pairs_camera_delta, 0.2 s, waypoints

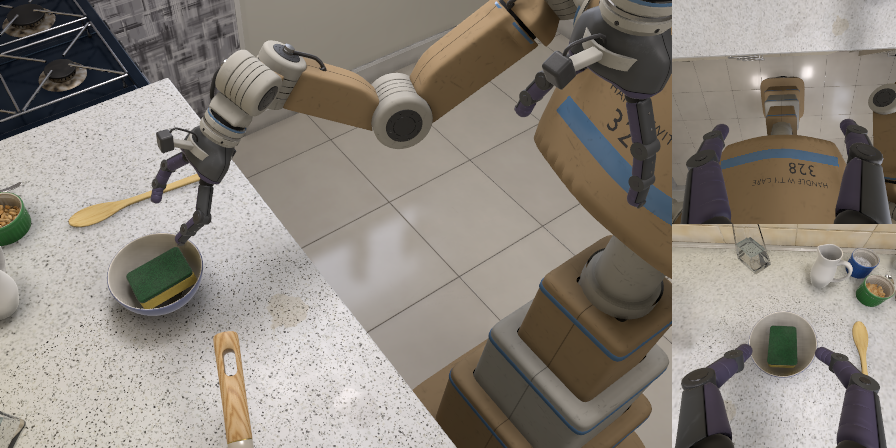R -245 -14 924, -55 74 39, -53 -67 52, 74, tips 0 -46 146, 0 45 146. L 241 -77 621, -1 62 78, -56 -65 51, 126, tips 0 75 146, 0 -74 147. Camera 1805, 1 -62 -79

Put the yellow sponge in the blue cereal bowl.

R: position x=+1 y=+1 z=+0 thumb thumb_x=+0 thumb_y=+0 thumb_z=+0 index index_x=+0 index_y=+0 index_z=+0 | L: position x=+0 y=+0 z=+0 rotation rx=+0.0 ry=-0.1 rz=+0.0
